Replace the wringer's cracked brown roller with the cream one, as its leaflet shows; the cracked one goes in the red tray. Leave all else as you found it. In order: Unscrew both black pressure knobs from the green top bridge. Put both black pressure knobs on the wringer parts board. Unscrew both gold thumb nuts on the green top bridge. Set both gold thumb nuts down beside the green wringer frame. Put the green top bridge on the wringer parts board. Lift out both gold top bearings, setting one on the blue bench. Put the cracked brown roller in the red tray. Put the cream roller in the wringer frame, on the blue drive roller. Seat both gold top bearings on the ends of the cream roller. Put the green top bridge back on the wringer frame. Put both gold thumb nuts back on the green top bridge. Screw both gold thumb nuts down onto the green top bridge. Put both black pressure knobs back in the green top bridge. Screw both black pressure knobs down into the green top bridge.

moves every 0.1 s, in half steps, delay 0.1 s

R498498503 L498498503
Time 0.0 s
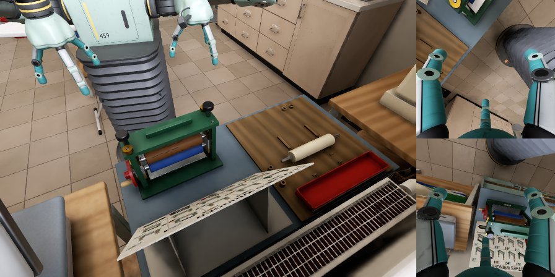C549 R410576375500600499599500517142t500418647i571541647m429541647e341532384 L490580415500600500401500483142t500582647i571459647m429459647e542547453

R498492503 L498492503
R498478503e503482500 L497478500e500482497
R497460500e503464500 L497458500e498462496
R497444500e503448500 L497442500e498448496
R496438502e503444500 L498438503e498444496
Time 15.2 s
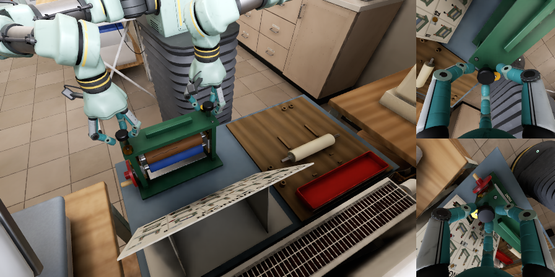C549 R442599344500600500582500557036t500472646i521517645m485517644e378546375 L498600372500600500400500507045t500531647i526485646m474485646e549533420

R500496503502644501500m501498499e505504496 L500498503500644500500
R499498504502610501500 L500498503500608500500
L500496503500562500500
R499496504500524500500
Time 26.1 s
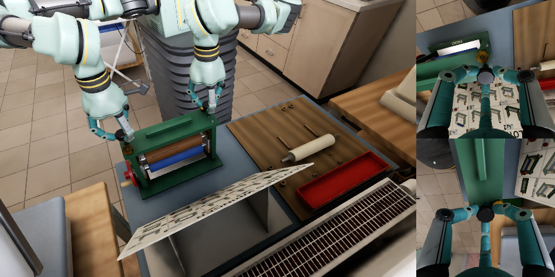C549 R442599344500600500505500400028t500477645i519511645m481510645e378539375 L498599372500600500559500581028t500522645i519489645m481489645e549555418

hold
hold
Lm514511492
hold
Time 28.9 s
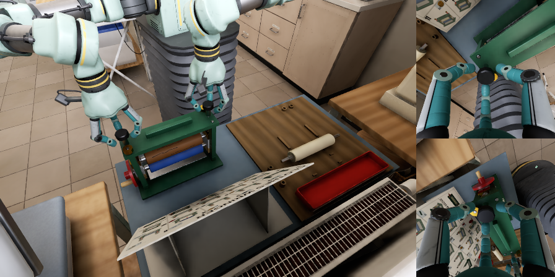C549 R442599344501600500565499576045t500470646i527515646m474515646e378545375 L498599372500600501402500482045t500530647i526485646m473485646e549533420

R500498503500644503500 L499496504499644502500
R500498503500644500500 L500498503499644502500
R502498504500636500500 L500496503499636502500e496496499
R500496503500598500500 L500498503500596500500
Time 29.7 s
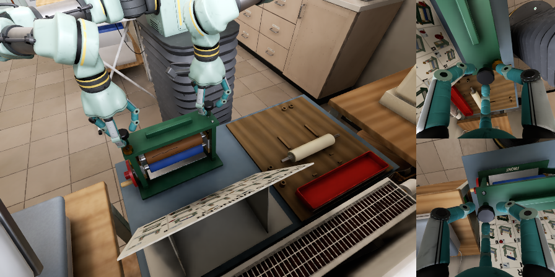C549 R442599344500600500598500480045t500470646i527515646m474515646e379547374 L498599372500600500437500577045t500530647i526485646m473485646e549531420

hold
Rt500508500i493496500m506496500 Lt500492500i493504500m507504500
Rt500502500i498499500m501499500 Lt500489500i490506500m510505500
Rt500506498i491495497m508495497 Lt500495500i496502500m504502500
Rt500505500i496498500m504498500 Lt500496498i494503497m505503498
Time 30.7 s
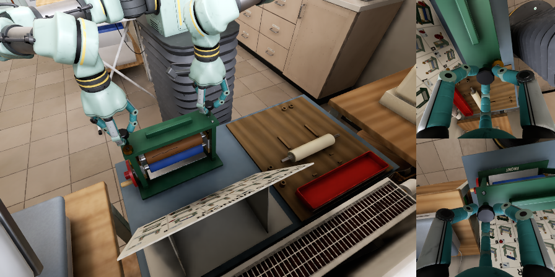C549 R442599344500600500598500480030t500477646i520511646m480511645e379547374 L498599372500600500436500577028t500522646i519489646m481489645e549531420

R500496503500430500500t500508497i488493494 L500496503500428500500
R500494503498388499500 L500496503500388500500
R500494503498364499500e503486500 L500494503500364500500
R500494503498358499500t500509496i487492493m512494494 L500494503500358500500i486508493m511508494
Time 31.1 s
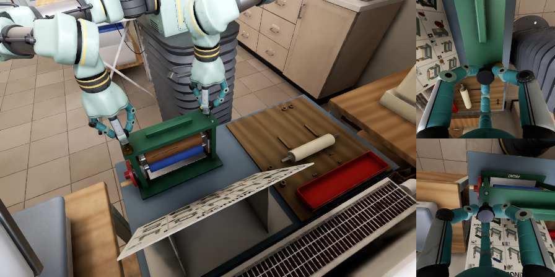C549 R442599344500600500598500522029t500478645i519512645m481511645e378546375 L498599372500600501410499544029t500522646i520489646m481489645e549532420

R500494503498356499500t500511495i485491492m514492493 L500494503498356499500t500488494i484509492m513509493
R500494503498354499500t500512495i483489491m517491492 L500494503498354499500t500486494i482510491m515510492e496520495
R500494503498354499500 L500494503500354500500t500485493i482511490m517510491
R500494503498354499500t500512495m517491491 L500494503500354500500
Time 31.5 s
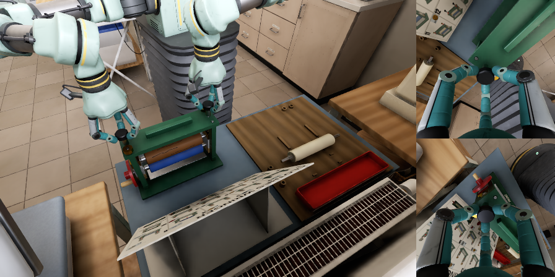C549 R442599344500600500548500588029t500478645i519512645m481511645e378545375 L498599372500600500407500462028t500522646i519489646m481489645e550535420

R500494503498356499500m518491491 L502494504500354500500
R500494503498356499500e504488498 L500494503501356498500
R500494503498354499500 L502494504500356500500e499528494
R500494503498354499500 L500494503500354500500
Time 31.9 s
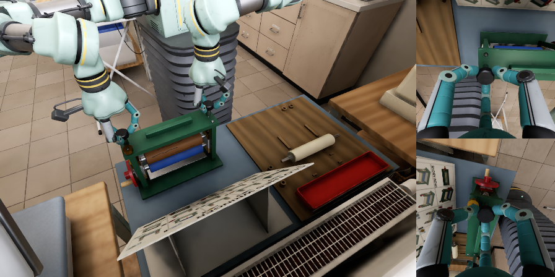C549 R442599344500600500466500594028t500478645i518512645m480511645e378543375 L498599372500600501467500405028t500522646i519489646m481489645e550538419

R500494503498354499500 L502494504500354500500
R500494503498354499500 L500492503500354500500
R500492503498354499500 L499492504501354498500
R500492503498356499500 L499492504501356498500
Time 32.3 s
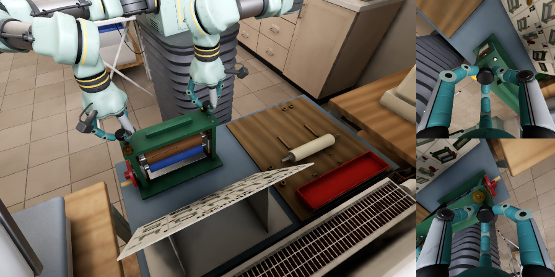C549 R442599344500600500407500536028t500478645i518511645m480511645e378542375 L498599372500600500550500413028t500522646i519489646m481489645e551543419

R500492503498356499500 L499492504500356500500
R500492503498356499500 L502492504500356500500e491532495
R500492503498354499500t500513494i485489492m519493491e507486498 L502492504500354500500
R500492503498354499500e507484498 L501492506500354500500
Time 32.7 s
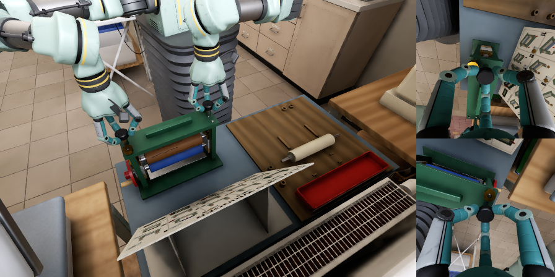C549 R442599344500600500411500454028t500478645i518511645m480510645e378542375 L498599372500600500598500480028t500522646i519489646m481489645e550548419

R500492503498354499500e507476498 L499494504500354500500
R500492503498354499500 L499500504501356498500
R499496504500356500500i482490490m516491491 L500498503501356498500
R500498503500380500500 L500498503500380500500
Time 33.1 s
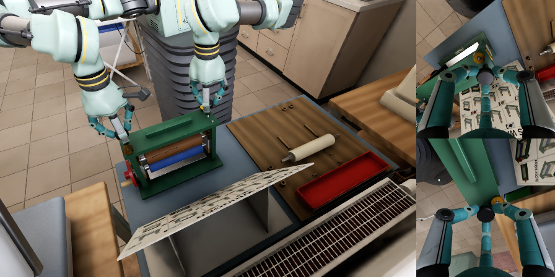C549 R442598344500600500476500403028t500478645i520510646m482512645e378538375 L498598372500600501579500561028t500522646i519489646m481489645e549552418

R500498503500426500500 L500498503500426500500i483512490m516510492
hold
hold
R502496504500498500500 L502496504498498499500t500490496i489509494m510506495
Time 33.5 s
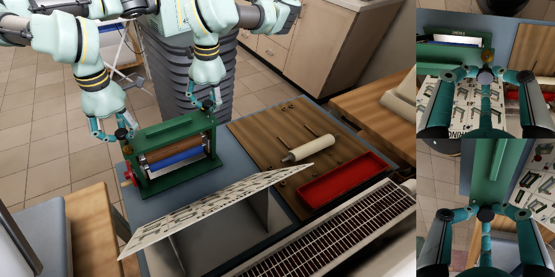C549 R442598344500600500519500402028t500478645i520510646m482511645e379538375 L498598372500600501547500588028t500522646i519489646m481489645e549554418

hold
R500496503
Ri482491491m515490492 Li488509494
R500494503 L500494503
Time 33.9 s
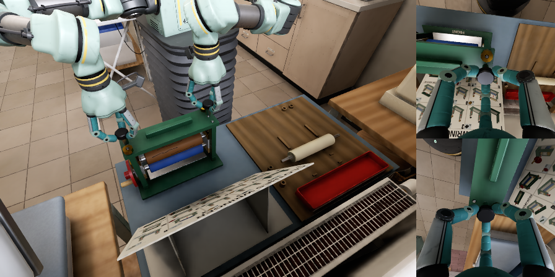C549 R442598344500600500519500402028t500478645i520510646m482511645e379538375 L498598372500600500546500589029t500522646i520489646m481489645e549554418

R500488503 L500488503e494498498
R500472503e503490500 L500474503e492490497
R500456503500504500500 L502462507500504500500
R505432504500520500500 L515456514500522500500
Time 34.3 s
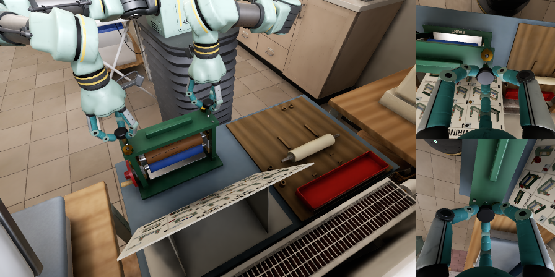C549 R442596344500600500519500402028t500478645i519511646m482511645e379537376 L498596372500600500546500589029t500522646i520489646m481489645e549553418

R511420506500544500500 L532468527500542500500
R534414509499576502500 L562498548500566500500
R561424510499602502500 L586528565502580501500
R594462512500614503500 L604548578502590501500t500489495i487510493m511507494
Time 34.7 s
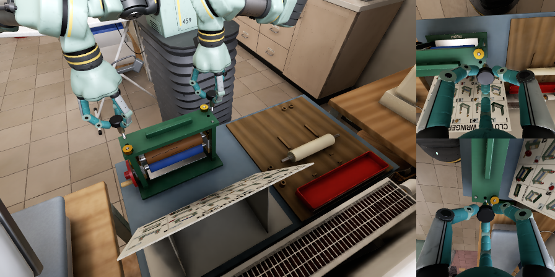C549 R445583344500600500490500401028t500478645i519511646m482511645e383531374 L504593377500600500568500573029t500522646i520489646m481489645e559551422

R619506514502614501500 L610558583502592501500t500486494i484512491m514509493
R632546516502610501500 L610560586500594500500t500485493i482513490m516510492
R637566516500606500500 L612562587500596500500
R640576518498604499500 L611562589500598500500
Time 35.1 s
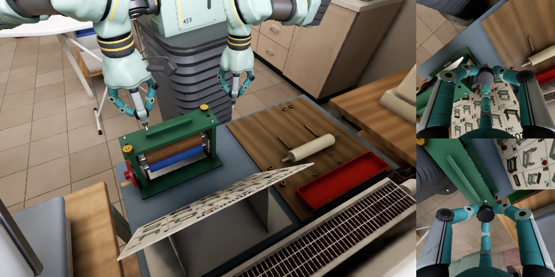C549 R464585346499600500431500428028t500478645i519511646m482511645e400531364 L523603390500600500596500527028t500522646i520490646m481490645e581555434

R643578518498602499500i482492490 L612562590500598500500e605524602
R645580519498602499500 L614560588501598498500
R646580517498602499500 L615562590503598500500
R645580516498602499500 L615562590501598498500
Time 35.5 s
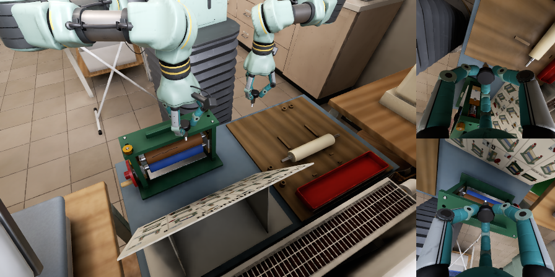C549 R489598348499600500402499479028t500478645i519511645m481511645e422539357 L542614405500600500595500470028t500522646i520490646m481490645e598558452

R645580516498602499500 L614562588500598500500
R645580516498602499500 L614562588500600500500
R643580518498602499500e644584513 L612560587500598500500
R643580518498602499500 L609558585500594500500
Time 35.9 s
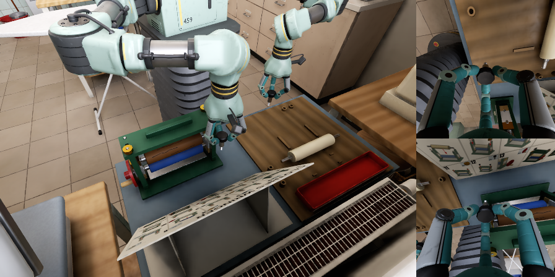C549 R514612351500600500408499538028t500478645i519511645m481511645e446551356 L562625419500600500563500423028t500522646i520490646m481490645e610559474

R642580517500600500500i484491492m517491491 L601554579500588500500
R637576516498598499500 L582542564500572500500
R627572513497592500500 L560532549500556500500
R603558511497576500500 L533518529500534500500
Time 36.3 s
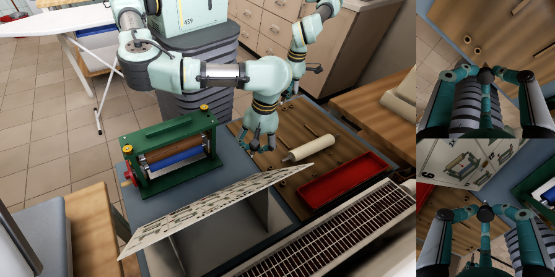C549 R538626353500600501444499583028t500478645i519511645m481511645e471563364 L578634432499600500520500402028t500522646i520490646m481490645e615558491

R576544506498558499500 Lt500487494i485511492m512509494
R544524502498536499500 L502500504t500490496i489509494m509507496
hold
hold
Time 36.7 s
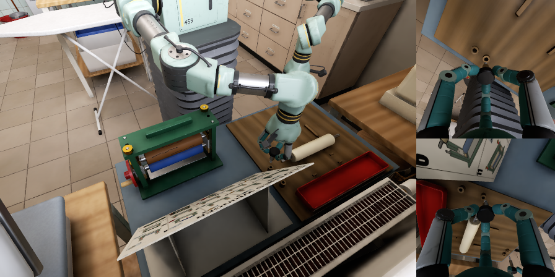C549 R551633354500600501473499596028t500478645i519511645m481511645e483567371 L582636434499600500509500400029t500523646i520490646m481490645e615558493

hold
hold
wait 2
R494498501 L496496499
R493498499 L494496498
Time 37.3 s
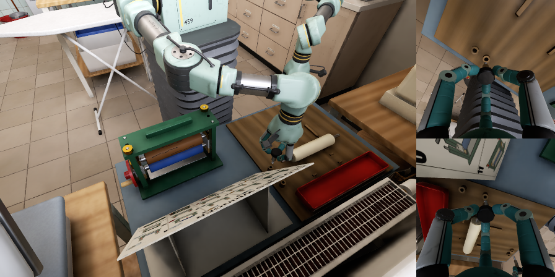C549 R552633354500600500474500597028t500478645i519511645m481511645e483567371 L582636435499600500509500400029t500523646i520490646m481490646e615558493

hold
R494496501
hold
hold
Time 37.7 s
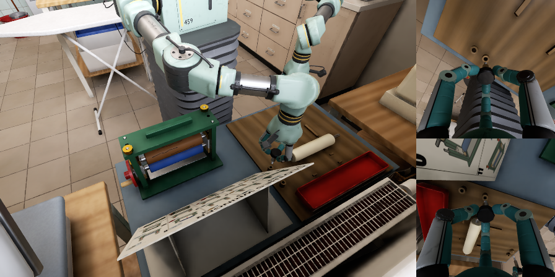C549 R551633354500600500474500597028t500478645i519511645m481511645e482567370 L581636434499600500509500400029t500523646i520490646m481490646e615559493

hold
R497502500497500500500 L497506500498500496500
R497506500496500499500 L497514500496500495500
R497512500 L497520500
R497512500 L497520500
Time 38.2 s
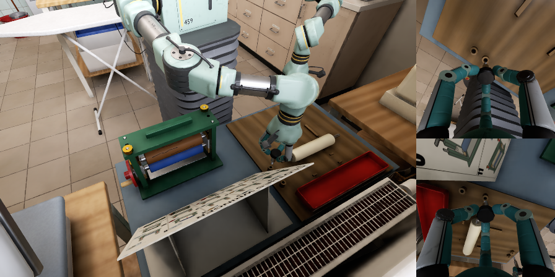C549 R551635354500600499474501597028t500478645i519511645m481511645e482568370 L581638434501600499509499400029t500523646i520490646m481490646e615560493

R497514500 L497518500
R496512502 L497518500
R496514502 L499516502
R496512502 L499514502
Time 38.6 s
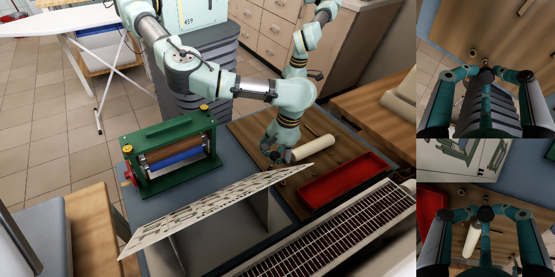C549 R551637354500600498474502597028t500478645i519511645m481511645e482570371 L581642434501600499509499400029t500523646i520490646m481490646e615562492

R497514500 L499512502
R497512500 L497512500
R497508500 L496508502t500489495m509506496
R498502503
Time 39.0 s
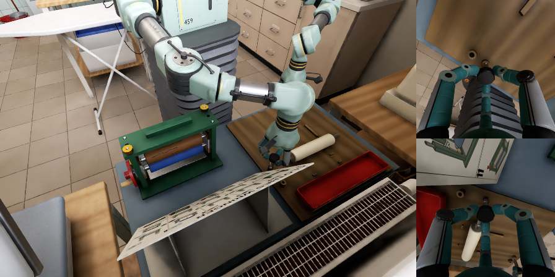C549 R551640354500600498474502597028t500478645i519511645m481511645e483571372 L581644434501600499509499400029t500523646i520490646m481490646e614563492

R498498503
hold
hold
R496510502500496500500t500510496i488493494m514493493 L497498500500496500500t500491497i492507496m507504497
R496520502500492500500t500503499i496497498m505498498 L497498500500492500500t500497499i497503499m502501499
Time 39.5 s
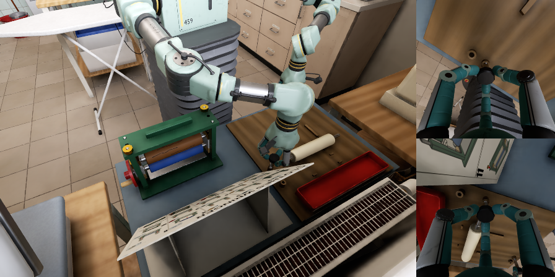C549 R551640354500600498474502597028t500478645i519511645m481511645e483571372 L581644434501600499509499400029t500523646i520490646m481490646e614563492

R496520502t500499500i501500500m499500500 Lt500501500i501500500m499500500
R497508500t500498500i501501500m498501500 Lt500502500i502499500m498499500
R497498500t500497500i502502500m497501500 L499496502t500503500i503498500m497499500
R497490500t500496500i503502500m497502500 L499492502t500504500i503498500m496498500
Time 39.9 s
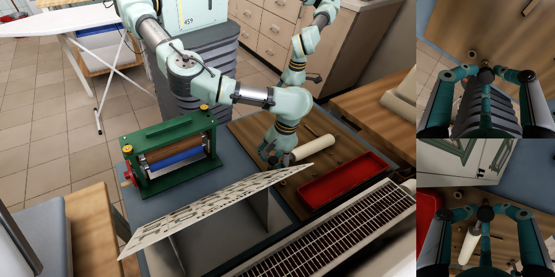C549 R551643354500600498471502596033t500475646i521512646m479512645e483573372 L581645434501600499513499401033t500525646i522489646m479489646e614564492

R496474502t500489500i510506500m490505500 L497474500t500511500i510494500m490494500
R494454501500506500500t500490501i509505501m491505501 L496452499498506499500
R484434498500534500500i507504501m493504501 L487436490498540499500i507495500m493495501
R471422492500568500500 L475430480501580498500
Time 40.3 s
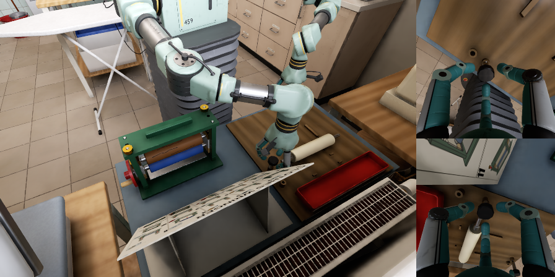C549 R551639354500600498473502596053t500465646i529517646m471517646e482569371 L581640434502600498511498401053t500535646i530483646m470484646e615560493

R449422483501598498500t500499500i502501500m498501500 L457432467504610498500t500501500
R433424478501612498500t500499500m499501500 L445436457504622498500
R422426473501618498500 L437440451504626498500
R420424473501620498500e429488468 L435442450503626500500
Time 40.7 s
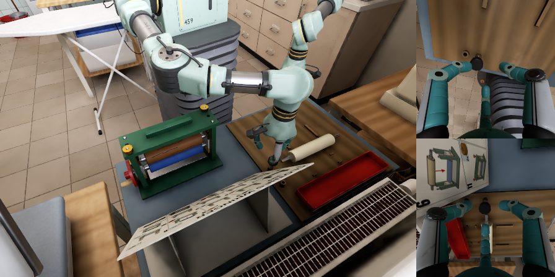C549 R543626351500600499528501596057t500463647i532518647m468518646e471565364 L575629428502600499451500413057t500537646i532482646m468482647e613550482

R420424473500622500500 L437444448503626500500
R418426475502622501500 L438444449503626500500
R418428475503622500500 L438444449503628500500
R420428473503620500500e435470480 L437444448502628501500
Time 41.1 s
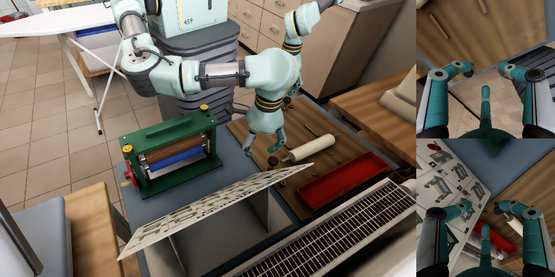C549 R530614346500600499584501554058t500463647i532518646m468518646e458562359 L564620419501600500405501469058t500537646i532482646m468482647e607540468

R421428474503620500500e438466482 L437444448502628501500
R423428475502616501500e443466486 L435444450500626500500
R435438480502600501500e453480492 L437444451500626500500
R448450485500578500500e466488494 L437444451500628500500
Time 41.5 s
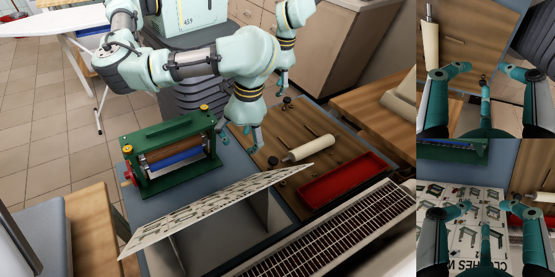C549 R516602341501600500599499488058t500463647i532518646m468518646e447557356 L553611410501600500409501542058t500537646i532482646m468482647e599530457

R469470491500548500500e485490496 L438444449502628501500
L440446451502624501500
L446450455502612501500
L454458464500592500500
